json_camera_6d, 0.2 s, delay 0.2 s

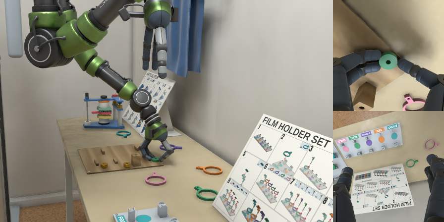R -24 -98 812, -3 97 22, -21 -22 95, 126, tips 0 -75 146, 12 74 147, -12 74 147. L -41 189 1364, -2 98 21, 88 12 -47, 26, tips 0 23 129, 12 -20 131, -12 -20 131. Base. Camera 481, 3 -98 -22
{"right": {"position": [-0.024, -0.098, 0.812], "rotation": [-0.976, 0.014, -0.216, -0.214, -0.224, 0.951], "gripper": 0.126, "thumb": [0.000, -0.075, 0.146], "index": [0.012, 0.074, 0.147], "middle": [-0.012, 0.074, 0.147]}, "left": {"position": [-0.041, 0.189, 1.364], "rotation": [0.482, -0.177, 0.858, 0.876, 0.121, -0.467], "gripper": 0.026, "thumb": [0.000, 0.023, 0.129], "index": [0.012, -0.020, 0.131], "middle": [-0.012, -0.020, 0.131]}, "base": [0.000, 0.000, 0.000]}

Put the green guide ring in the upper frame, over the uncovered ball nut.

{"right": {"position": [-0.024, -0.098, 0.812], "rotation": [-0.976, 0.014, -0.216, -0.214, -0.222, 0.951], "gripper": 0.126, "thumb": [0.000, -0.075, 0.146], "index": [0.012, 0.074, 0.147], "middle": [-0.012, 0.074, 0.147]}, "left": {"position": [-0.044, 0.192, 1.366], "rotation": [0.483, -0.175, 0.858, 0.875, 0.131, -0.466], "gripper": 0.009, "thumb": [0.000, 0.018, 0.127], "index": [0.012, -0.016, 0.129], "middle": [-0.012, -0.016, 0.130]}, "base": [0.000, 0.000, 0.000]}
